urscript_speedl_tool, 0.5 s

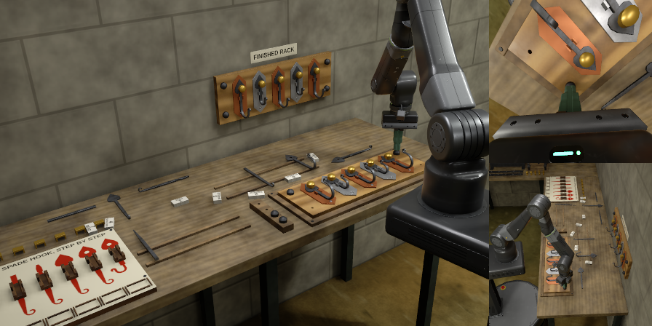R 481 722 1581, 0 100 0, -99 0 17, 0. Base. Camera 1572, -2 43 90, 100 5 0

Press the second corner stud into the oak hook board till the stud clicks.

speedl(in_tool([0.001, 0.000, 0.021, 0.00, 0.00, 0.00]), a=5)
rq_move(254)
set_base([0.000, 0.000, 0.000])
